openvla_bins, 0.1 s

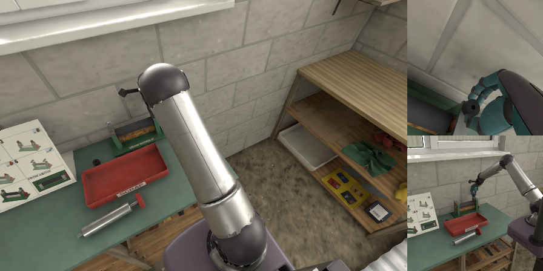R -258 -141 938, 1 64 77, -39 -71 59, 21, tips 15 29 124, 24 65 125, 5 64 124, -9 40 60, -21 39 54. Base. Camera 803, 0 -63 -78

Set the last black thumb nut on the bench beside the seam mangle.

128 128 128 128 105 101 16 128 128 128 128 128 128 128 128 128 128 128 128 128 129 127 128 128 128
